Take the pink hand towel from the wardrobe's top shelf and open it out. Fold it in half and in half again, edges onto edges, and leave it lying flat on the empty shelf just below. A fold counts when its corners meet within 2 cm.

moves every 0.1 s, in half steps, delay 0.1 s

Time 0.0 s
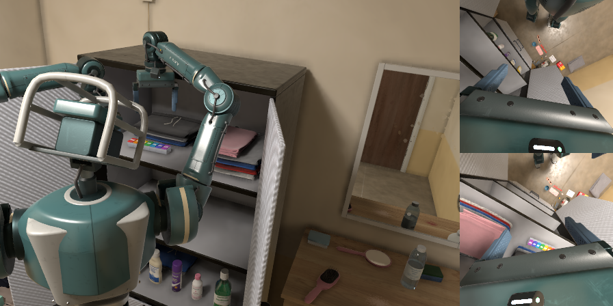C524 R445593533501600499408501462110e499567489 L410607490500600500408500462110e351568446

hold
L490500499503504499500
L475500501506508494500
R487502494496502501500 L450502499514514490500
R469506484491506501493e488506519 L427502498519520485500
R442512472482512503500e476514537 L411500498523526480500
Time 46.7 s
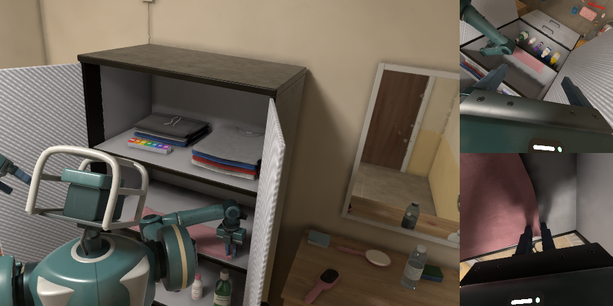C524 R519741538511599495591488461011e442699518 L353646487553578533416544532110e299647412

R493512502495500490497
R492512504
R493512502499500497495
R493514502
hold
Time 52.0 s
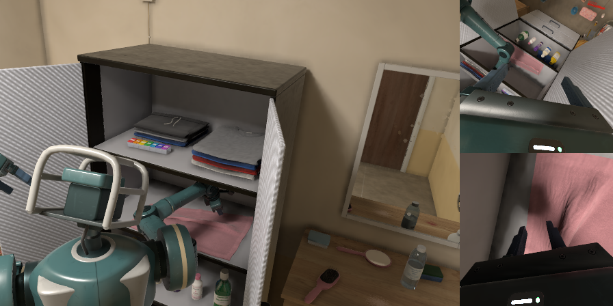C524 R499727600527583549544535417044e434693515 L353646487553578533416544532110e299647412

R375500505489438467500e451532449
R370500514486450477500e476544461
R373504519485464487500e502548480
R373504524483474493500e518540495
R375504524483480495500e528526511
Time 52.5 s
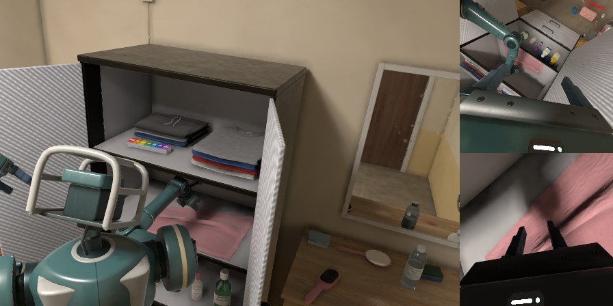C524 R463728603521584551583512446044e429703507 L353646487553578533416544532110e299647412

R373506526484482497500e533512523
R377506525484482497500e529488530
R384506523484484497500e517460534
R399502521486486498500
R424500516490488499500
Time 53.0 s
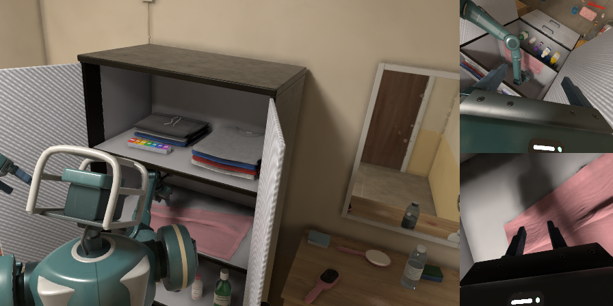C524 R434730608518589541590501457044e434698514 L353646487553578533416544532110e299647412

R452498512494494500500
R477498507497498501500
hold
hold
hold
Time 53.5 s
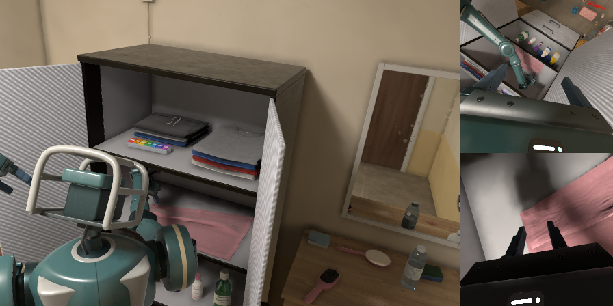C524 R426730610517591538592499461044e435691517 L353646487553578533416544532110e299647412

R496508511506492500500
R490518524516484496500
R487528536525476495500
R483532541529472494500
R486534538525474493500
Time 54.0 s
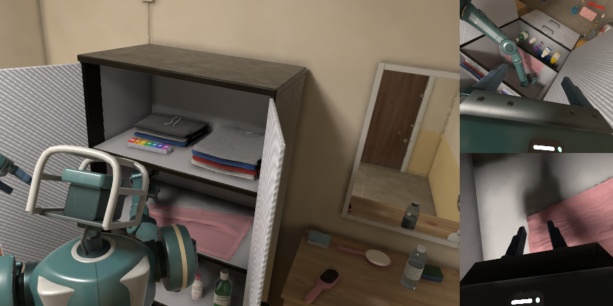C524 R422736617511582556598501479044e435698515 L353646487553578533416544532110e299647412

R489532528518482495500
R495528517511490497500
R496522507
R498512499
hold
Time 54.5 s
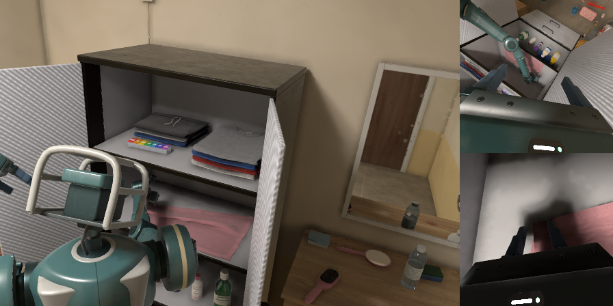C524 R421741620509578562599500485043e437702514 L353646487553578533416544532110e299647412

hold
R500502500
hold
R500502500
R500504500500500500493
R504504499
R509504499500500500486
R509504499
R509504499499500502480
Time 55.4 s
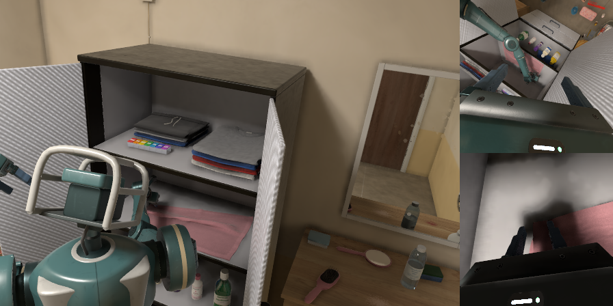C524 R422741620509577563599500485038e437703513 L353646487553578533416544532110e299647412

R507504498
R509502499500500506492
R509502499500500513500
R508502500502500520494
R508502500503500524500
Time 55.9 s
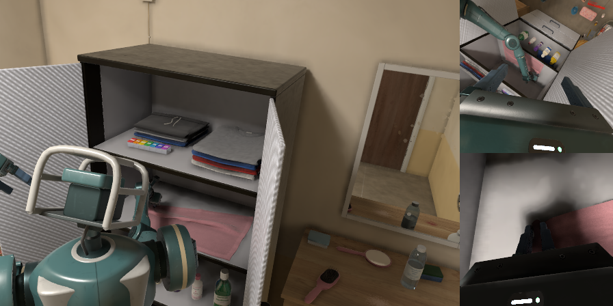C524 R424741620504578563599507486013e436705512 L353646487553578533416544532110e299647412

R509502499504500526496
R509502499502500520500
R506504500501500511500
R506506500
R504504499499502497495
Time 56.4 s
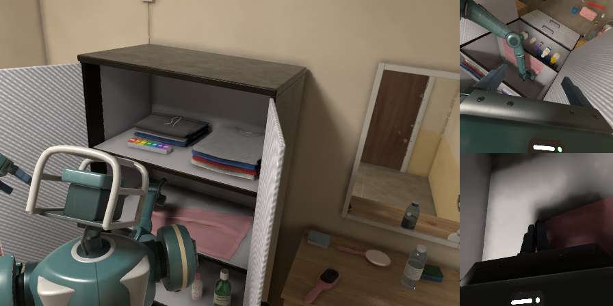C524 R426741620491576565596523486006e436708510 L353646487553578533416544532110e299647412

hold
R502502501499500497500
R504486501500500494500
R506466502500500485500
R507444504503502478500e500484508
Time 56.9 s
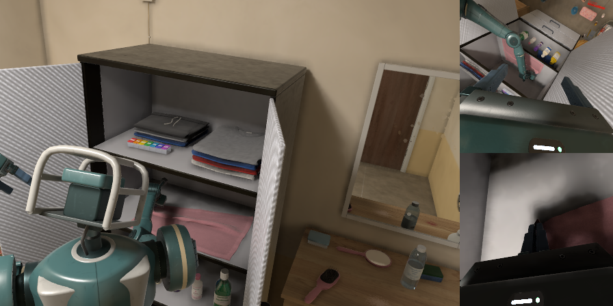C524 R427738620496576565598516486004e435707510 L353646487553578533416544532110e299647412

R509436505503502476500
R509444505503500478500
R505462504501500484500
R502480501
R500494500
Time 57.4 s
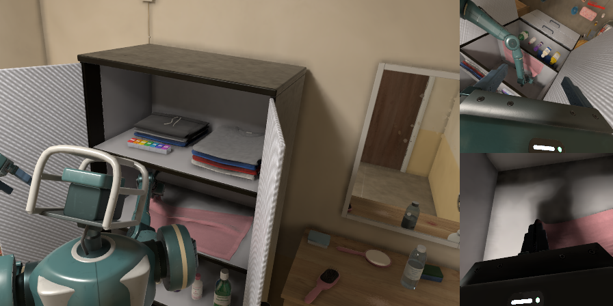C524 R428726621509574566599501485004e435702512 L353646487553578533416544532110e299647412

hold
R500500500
R501498503
R507498519502496507500
R516496536504490514500
R525494554508484521500
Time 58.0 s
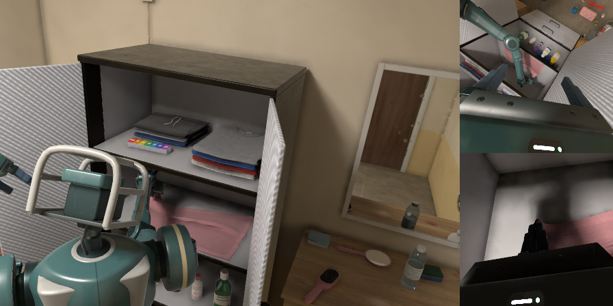C524 R430725624503574567599506489004e438701515 L353646487553578533416544532110e299647412

R527496563511482524500
R526504565519484520500e543482530
R523514560529488515500e531496520
R520526552537492507500e519512506
R519532546541496502500e516516501
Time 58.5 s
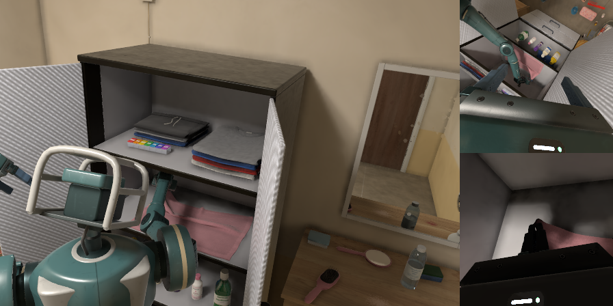C524 R436728640484558579598522504004e447698521 L353646487553578533416544532110e299647412

R517536541542498498500
R518534537538498499510e546510512
R516524524525498499506e533492514
R505510510515500500513e511480512
R491500501e494484505
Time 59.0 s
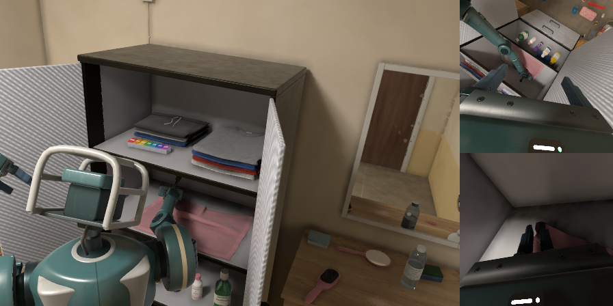C524 R440735648482536592597520512010e454698524 L353646487553578533416544532110e299647412

R490500497501500498517e490494499
R494496494e477498493
R494488486494500498507e457496485
R494474473489500496500
R490462457483500495503
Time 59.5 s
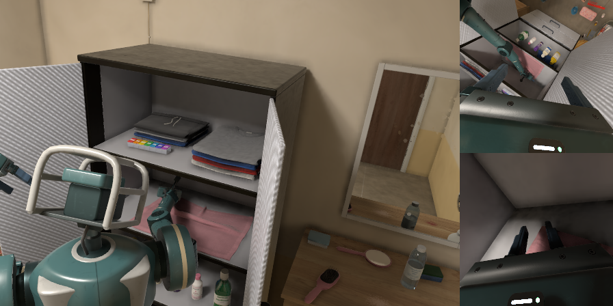C524 R437732645482538591598518511039e445696521 L353646487553578533416544532110e299647412

R487458433476504489500
R489464415472508483500
R494478438481508488500e440490458
Re487522481
Re513540498
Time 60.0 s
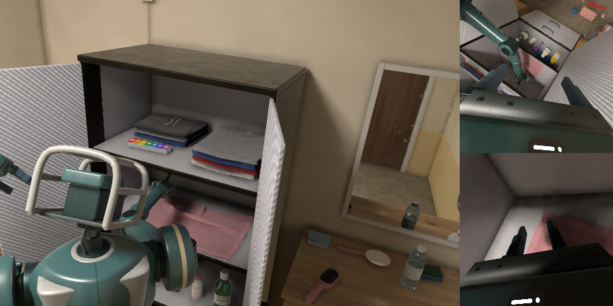C524 R436724630490553584599511504042e427693510 L353646487553578533416544532110e299647412

R501500503e519542500
Re521542500
Re523540501
Re525538499
Re529536503
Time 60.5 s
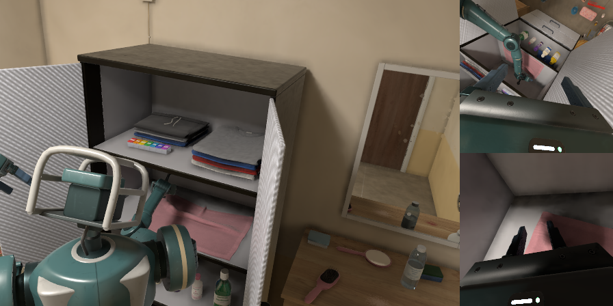C524 R436724631491554584599511504042e433703510 L353646487553578533416544532110e299647412

Re532536504
R500500500e534534504
R499498497e532530504
R495490467490502491500e510526488
R492480433480506483503e479518473
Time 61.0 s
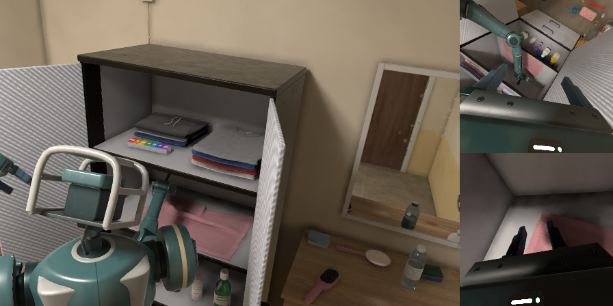C524 R436724628493556582600508503042e440712510 L353646487553578533416544532110e299647412

R490478432482508484500
R494486452486506490500
R499494477
R500498492497500497500
R499500497
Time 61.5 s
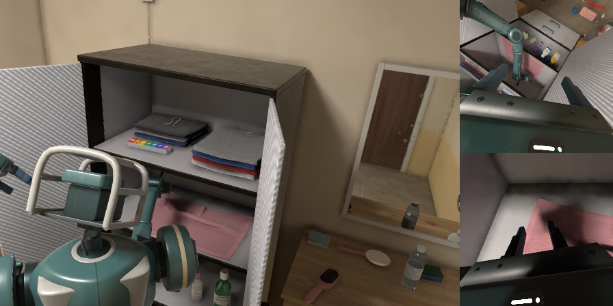C524 R434720617501564577600500499045e435713506 L353646487553578533416544532110e299647412

hold
R502500501500500500494
R519502500497500501500
R541508496496502501482
R573512493491502501500
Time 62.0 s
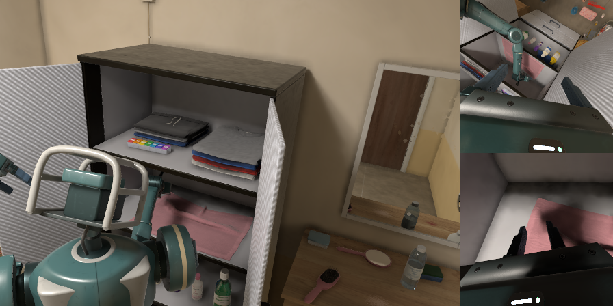C524 R437720617501565576600500499035e436713506 L353646487553578533416544532110e299647412

R599518491487504500484
R616522492485504502500
R618526490483504501491
R624530492479506502500e550488536
R624534492472506502500e544470541
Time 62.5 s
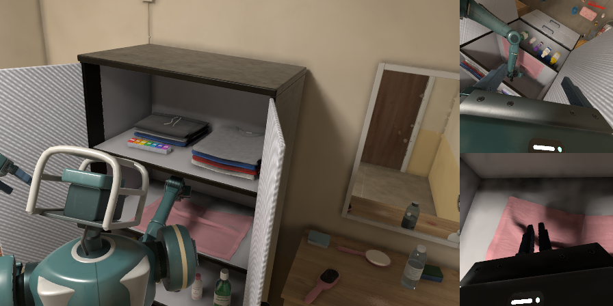C524 R467727615503576565600500495008e446714513 L353646487553578533416544532110e299647412

R617540492470506503500e540452548
R609542494468506503493e553454546
R592542495472506502500
R572540497479506500500
R543538503487504500500
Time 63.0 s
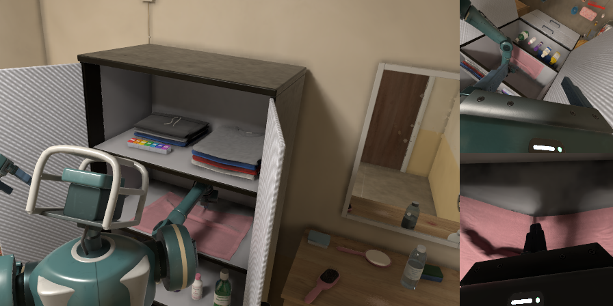C524 R494738614505590544599500489000e460705523 L353646487553578533416544532110e299647412

R521532513
R517520534500502500500
R521504553502504501500
R510484536
R487464507500502500513
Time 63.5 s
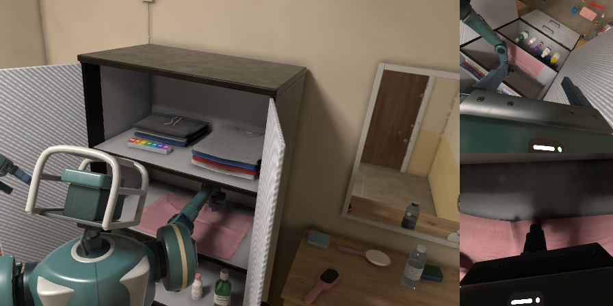C524 R499741621505591542599500487000e471697528 L353646487553578533416544532110e299647412

R443456480503502499500
R409464463505506497523
R386476456507506498500
R380476455506506500516e400534450
R380474455504506499500
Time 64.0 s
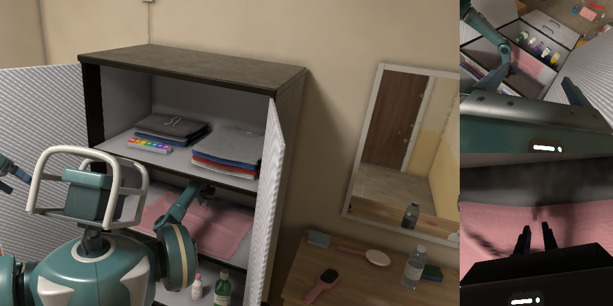C524 R480732614508589545599500483028e449704520 L353646487553578533416544532110e299647412

R378476454504508499510
R379480457503508499500e427510450
R381486457497508501500e456518459
R379496457492510504500e478520470
R379504457488512505500e487514481
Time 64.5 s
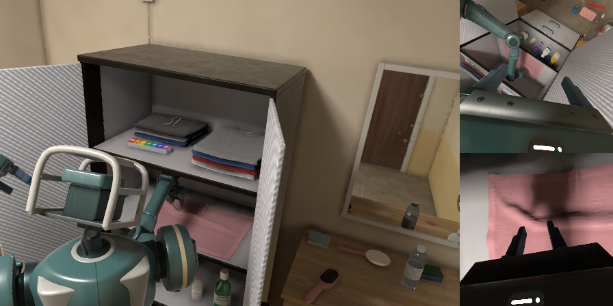C524 R445727601511588545597501475043e433708508 L353646487553578533416544532110e299647412

R378510456484512504500e483498486
R383512458484512505500e480486492
R389512459484512505500e475476492
R402512464486512506500e473470494
R425506473490508505500e478474495
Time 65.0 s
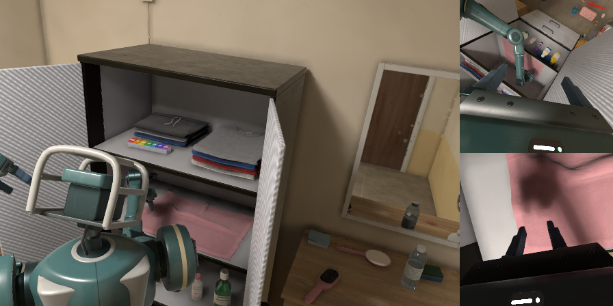C524 R415730590513594532593500464043e428704505 L353646487553578533416544532110e299647412

R451504483492506504500
R477504493
hold
R500500500
hold
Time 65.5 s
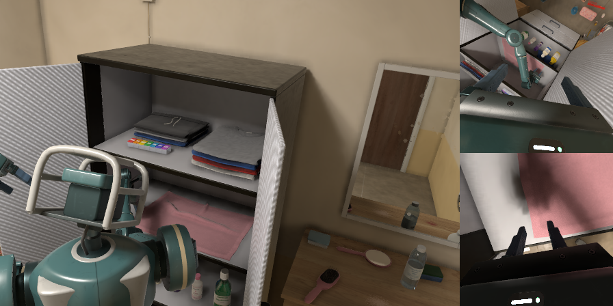C524 R409730587512595528592500461043e426702505 L353646487553578533416544532110e299647412

hold
R497508497492500504500
R491520495483500507500
R486532491474500511500
R483540488466500515500
R483540488468498515500
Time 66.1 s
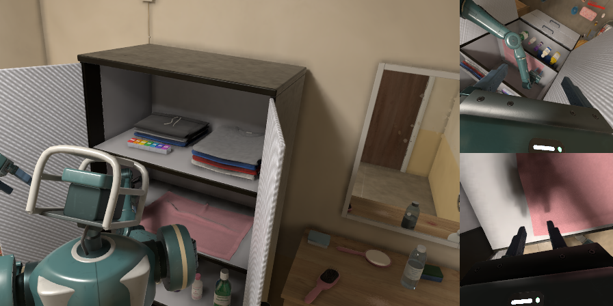C524 R407735586506599515592500461043e429696510 L353646487553578533416544532110e299647412

R486534491478498510500
R491526495488500505500
R498520499495500503493
R504512499
R508506496502500501486
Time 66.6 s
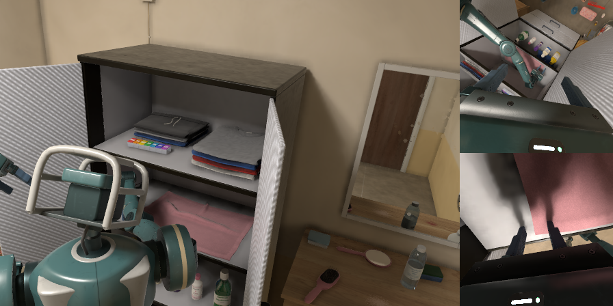C524 R405743584500600500592500462039e433692515 L353646487553578533416544532110e299647412

R508506496
R508504496500500500494
R509504497
R508504496501500504494
R508504496505500510500
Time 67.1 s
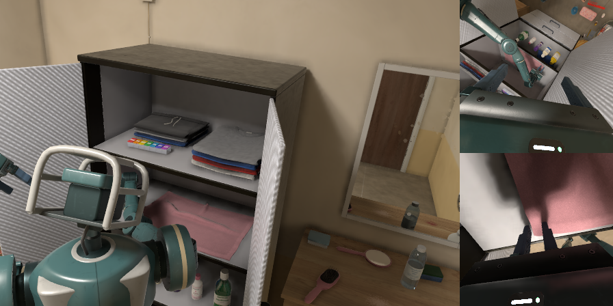C524 R407742584499600501592501461017e432696513 L353646487553578533416544532110e299647412

R506504495507500517494
R508504496509500524500
R508506496511500524496
R509506497507500517500
R508508496503500509500
